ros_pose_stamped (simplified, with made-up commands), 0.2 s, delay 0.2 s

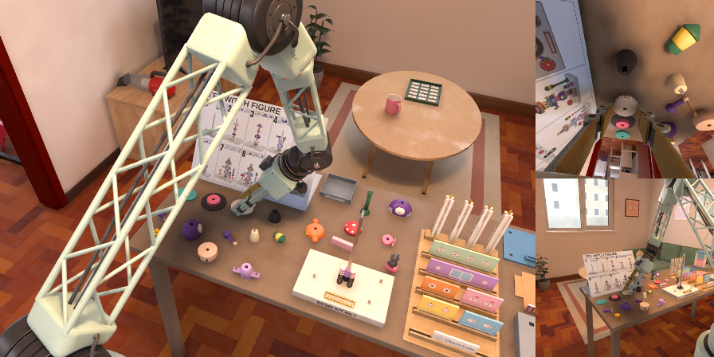R 709 -21 45, 1 60 -80, -100 1 0, 54. Camera -125 -415 956, 70 27 -66, 38 -92 3
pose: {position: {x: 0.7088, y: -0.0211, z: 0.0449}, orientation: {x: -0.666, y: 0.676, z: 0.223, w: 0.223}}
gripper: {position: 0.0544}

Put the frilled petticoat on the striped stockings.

pose: {position: {x: 0.6881, y: -0.0766, z: 0.1172}, orientation: {x: -0.667, y: 0.675, z: 0.223, w: 0.223}}
gripper: {position: 0.0490}
